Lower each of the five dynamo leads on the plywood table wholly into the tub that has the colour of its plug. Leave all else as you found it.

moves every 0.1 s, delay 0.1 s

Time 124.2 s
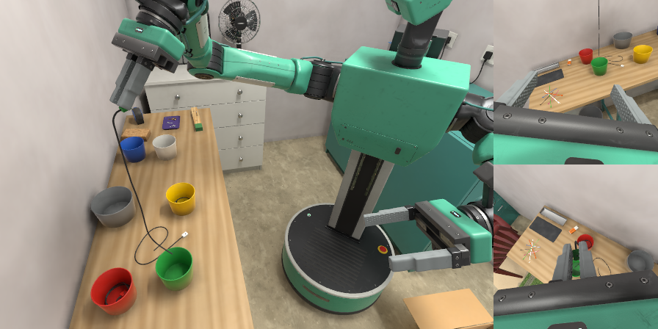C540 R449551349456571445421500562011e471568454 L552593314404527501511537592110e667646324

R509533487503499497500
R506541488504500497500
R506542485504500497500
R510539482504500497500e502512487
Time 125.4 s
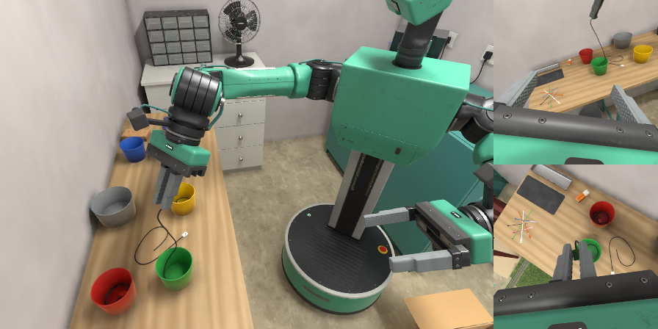C540 R460595336466583456421500561011e470585446 L552593314404527501511537592110e667646324

R496525501503500498500
R497523501504500497500
R500523501505500496500
R502524501505500496500
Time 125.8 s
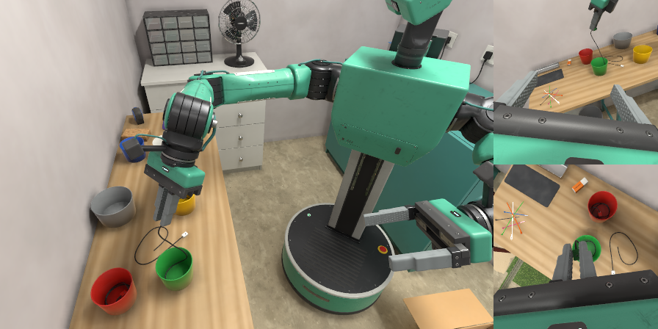C540 R458609335470588462421500561011e470589445 L552593315404527501511537592110e667646324

R502524503505500496500
R503526504505500496500
R507531502506500496500
R509535498506500496500
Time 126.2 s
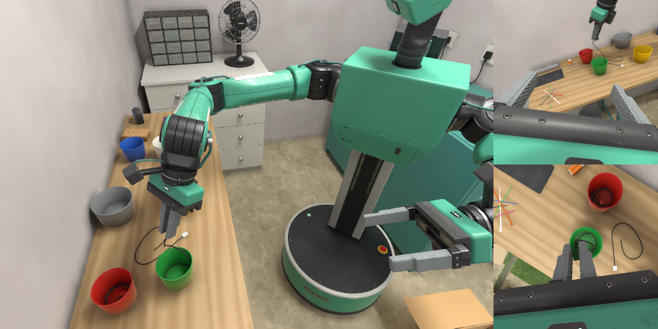C540 R459620336476592468421500561011e470593443 L552593314404527501511537592110e667646324

R505538492506500496500
R498537488505500496500
R488537490505500496500
R481534495505500496500
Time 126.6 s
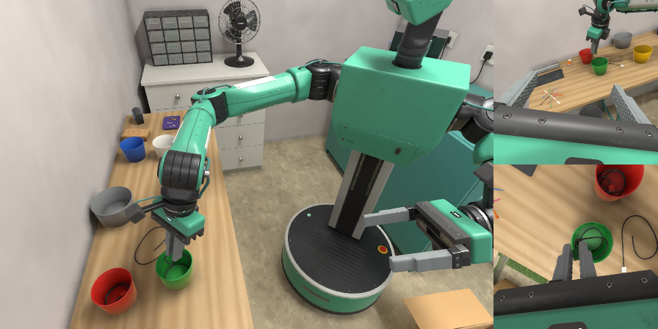C540 R459636332482596477421500561011e473599438 L552593314404527501511537592110e667646324

R486521499
hold
R500498502
R501498501500500500500
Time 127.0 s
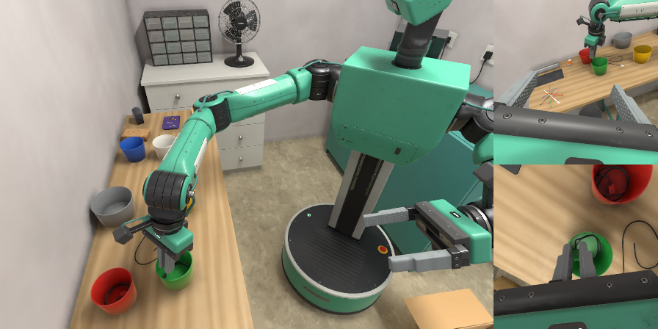C540 R454644331485597480421500561011e475602434 L552593314404527501511537592110e667646324

R500499501
hold
hold
R501498501
hold
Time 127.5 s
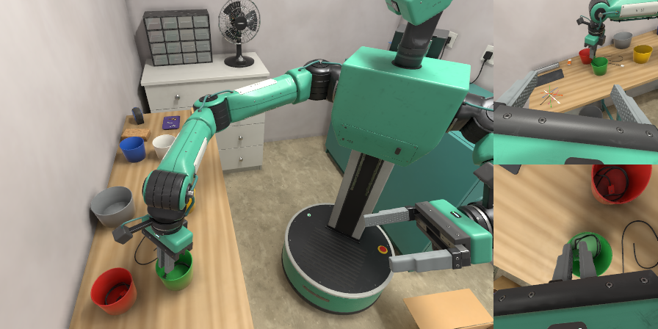C540 R454644331485597481421500561011e475602434 L552593314404527501511537592110e667646324

hold
R500499501
hold
hold
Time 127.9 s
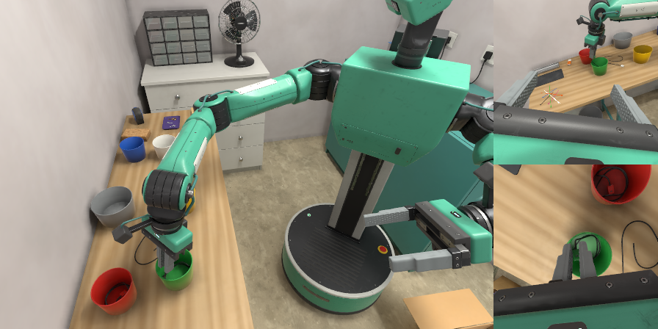C540 R454644331485597480421500561011e475602434 L552593314404527501511537592110e667646324

hold
R502507510501500499500
R504517518502500498500
R503528518502500498500
R503534514503500498500
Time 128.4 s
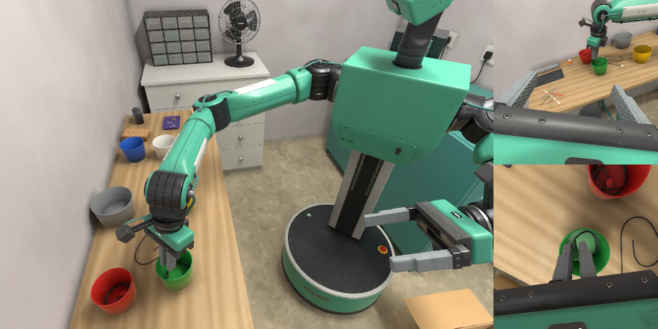C540 R455648334486597482421500561011e474604437 L552593314404527501511537592110e667646324

R502533508503500498500
R502527504502500498500
R501518502501500499500
R501510502
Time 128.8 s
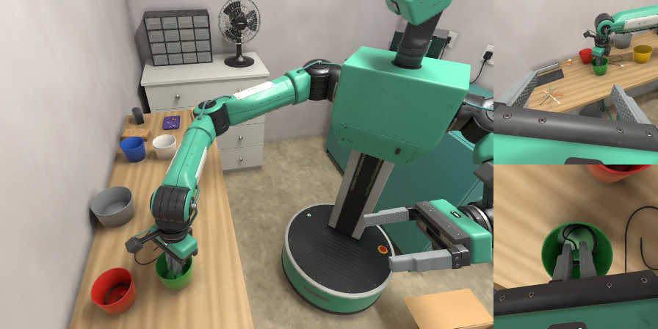C540 R455661338489598485421500561011e474610439 L552593314404527501511537592110e667646324

R501503501
hold
hold
R501499501500500500510
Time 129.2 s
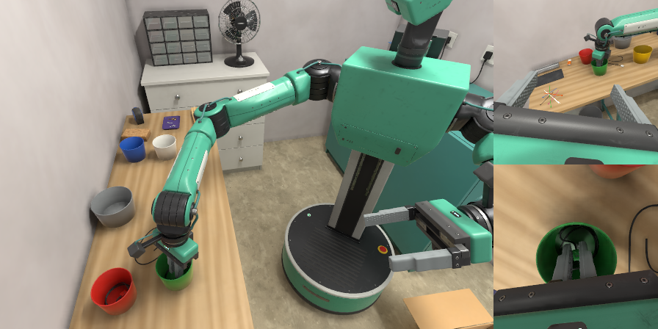C540 R455664338489598486421500561011e474611439 L552593314404527501511537592110e667646324

R501499501500500500508
hold
hold
hold
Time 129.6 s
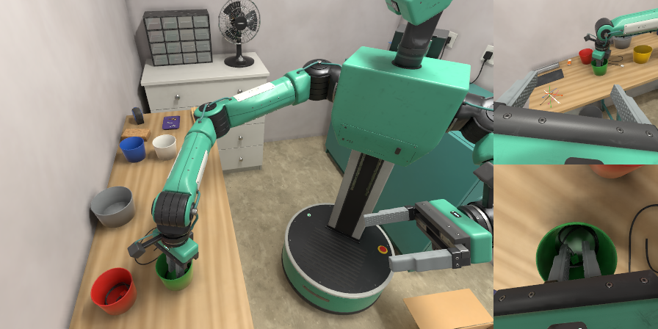C540 R455664338490598486421500561019e474611439 L552593314404527501511537592110e667646324

hold
hold
hold
hold
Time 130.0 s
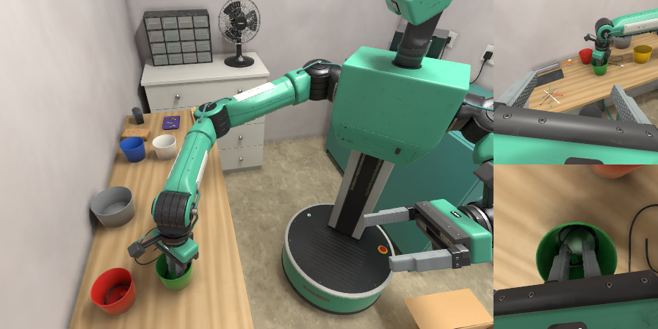C540 R455664338490598486421500561019e474611439 L552593314404527501511537592110e667646324

hold
hold
R501493501
R501486502499500501500
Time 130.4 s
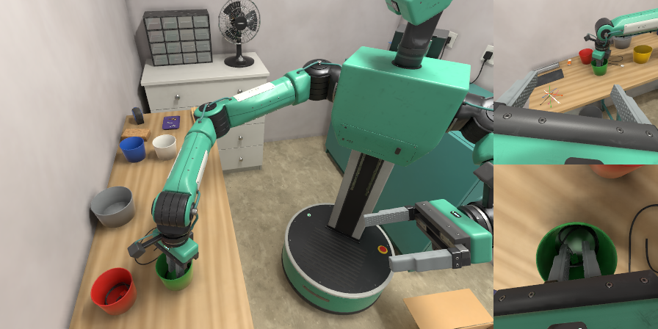C540 R455664338490598486421500561019e474611439 L552593314404527501511537592110e667646324

R503474503498500502500
R504464505497501502510
R504459509496503504500
R505463513494506507500
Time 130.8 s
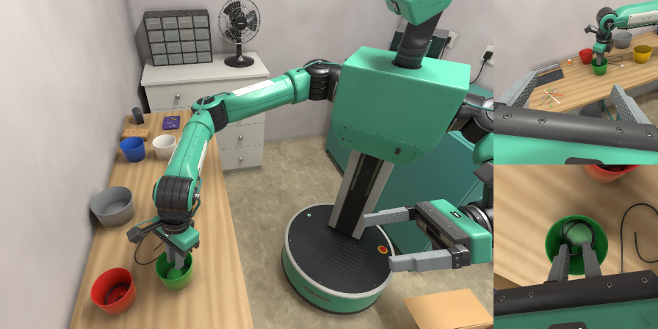C540 R456654339487598483421500561020e472607441 L552593314404527501511537592110e667646324

R505476516493509508500
R504490517493511509500
R503500518493513509500e494500520
R503504517492513509500
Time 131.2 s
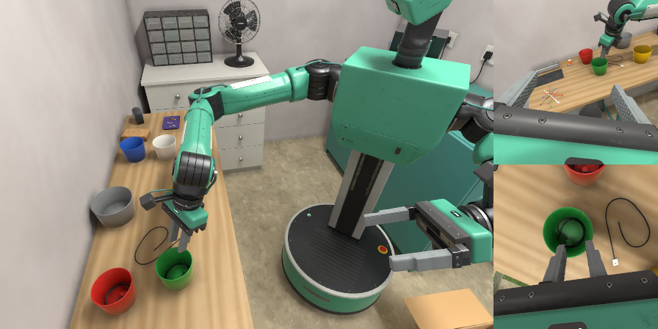C540 R458644345474594477429498571029e468604451 L552593314404527501511537592110e667646324

R503505518492513510500
R503507519493513509500
R503509521494513509500
R504511523494513510500
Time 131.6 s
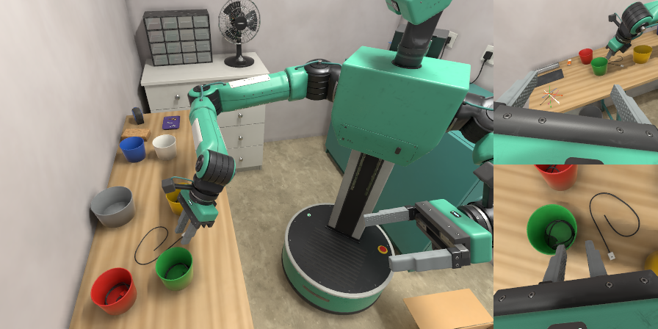C540 R458647354454585474447498585029e466606459 L552593314404527501512537592110e667646324

R505512526493513510500
R506515530494512509500
R507518534495510508500
R508519532497508507500
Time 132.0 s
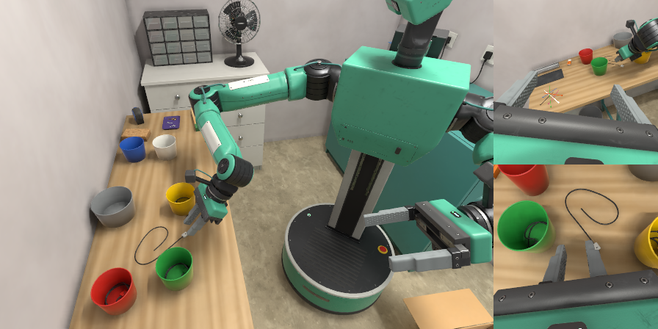C540 R460653366438575476464500593029e466610466 L552593314404527501512537592110e667646324

R506515525499505504500
R504509515499503502500
R502503507
hold
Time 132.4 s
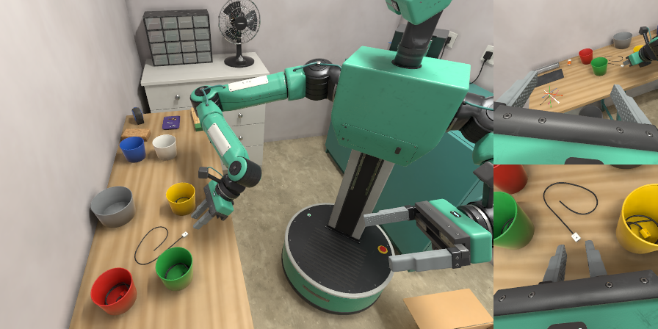C540 R462659375433571478470501595029e466613473 L552593314404527501511537592110e667646324

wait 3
R501500501
hold
R500500500
hold
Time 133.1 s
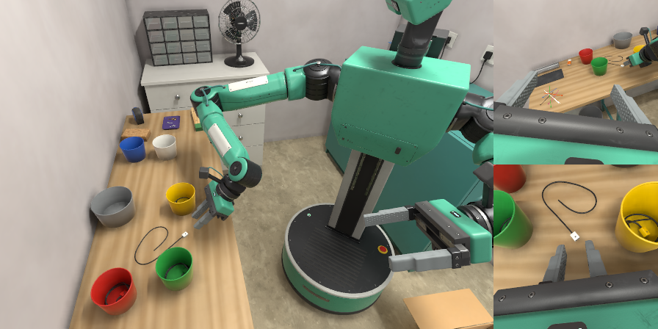C540 R462659375433571479470501596029e466614473 L552593314404527501511537592110e667646324

R501499500
hold
R498501500
R493505498500499500500e500498498
R488509496500498500500
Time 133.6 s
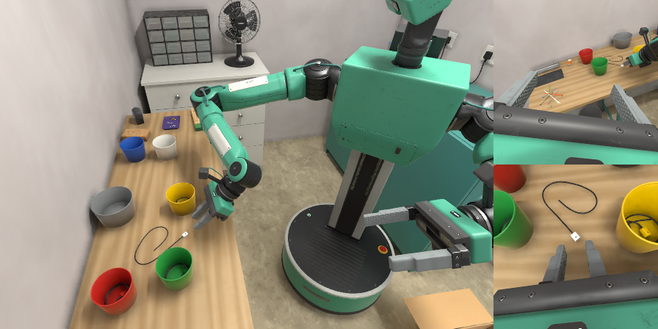C540 R462660374433571479470501596029e466614473 L552593314404527501511537592110e667646324

R485511495500497501500
R484513495
R486512496500499500500
R490510497
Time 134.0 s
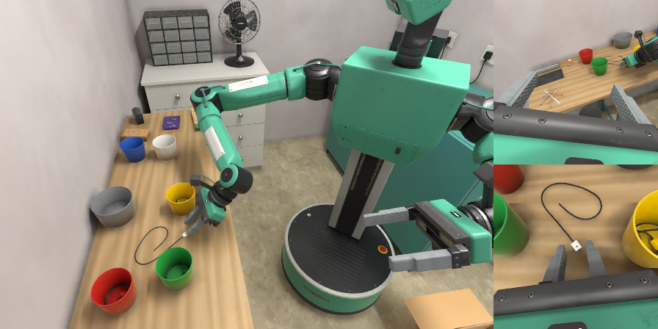C540 R457664372433570477468500595029e466614473 L552593314404527501511537592110e667646324

R494507498500499500500
R497504499
hold
hold
